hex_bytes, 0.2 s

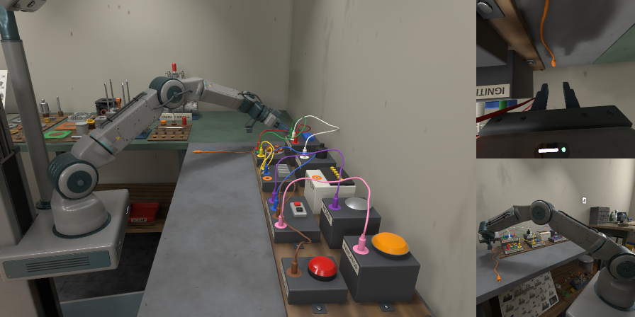R 212 409 1318, 82 56 4, -5 0 100, 28. Camera 495, 0 37 93, 100 0 0

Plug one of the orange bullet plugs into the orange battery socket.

8278048C6800800800D2A
